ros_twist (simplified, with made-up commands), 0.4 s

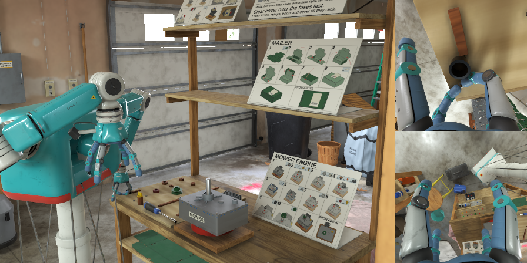R 387 -326 444, 0 1 -100, 0 100 1, 126, tips 0 -73 123, 72 0 123, 0 72 123, -72 0 123. L -79 520 10, 0 -1 -100, 100 0 0, 6, tips 0 10 110, 93 0 111, 0 -10 110, -93 0 111. Base. Camera 906 -1187 751, -31 93 -21, 95 32 -2

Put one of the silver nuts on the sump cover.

right_twist: {linear: {x: 0.000, y: 0.000, z: 0.000}, angular: {x: 0.00, y: 0.00, z: 0.00}}
right_gripper: {position: 0.126}
right_thumb: {thumb_x: 0.000, thumb_y: 0.000, thumb_z: 0.000}
right_index: {index_x: 0.000, index_y: 0.000, index_z: 0.000}
right_middle: {middle_x: 0.000, middle_y: 0.000, middle_z: 0.000}
right_ring: {ring_x: 0.000, ring_y: 0.000, ring_z: 0.000}
left_twist: {linear: {x: 0.041, y: 0.020, z: 0.107}, angular: {x: 0.00, y: 0.00, z: 0.04}}
left_gripper: {position: 0.000}
left_thumb: {thumb_x: 0.000, thumb_y: -0.004, thumb_z: -0.001}
left_index: {index_x: -0.006, index_y: 0.000, index_z: 0.004}
left_middle: {middle_x: 0.000, middle_y: 0.003, middle_z: 0.000}
left_ring: {ring_x: 0.015, ring_y: 0.000, ring_z: 0.011}
cmd_vel: {linear: {x: 0.000, y: 0.000}, angular: {z: 0.000}}
